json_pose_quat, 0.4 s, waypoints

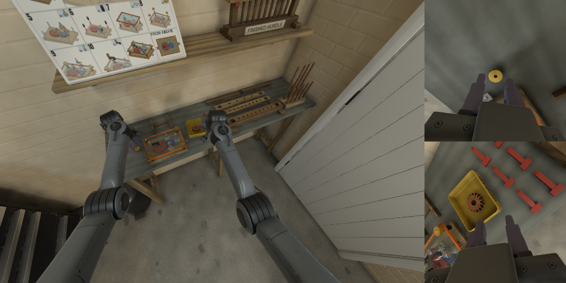R 728 26 98, 45 22 -87, -17 -93 -32, 35. L 648 428 46, 0 -1 -100, 94 -35 0, 35. Base. Head 0 56. Camera 231 0 708, 56 0 -83, 0 -100 0
{"right": {"position": [0.728, 0.026, 0.098], "rotation": [0.141, -0.959, 0.119, -0.217], "gripper": 0.035}, "left": {"position": [0.648, 0.428, 0.046], "rotation": [0.002, 0.822, 0.570, -0.003], "gripper": 0.035}, "base": [0.000, 0.000, 0.000], "head": [-0.002, 0.978]}

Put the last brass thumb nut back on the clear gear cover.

{"left": {"position": [0.648, 0.428, 0.016], "rotation": [0.000, 0.709, 0.706, 0.000], "gripper": 0.015}}
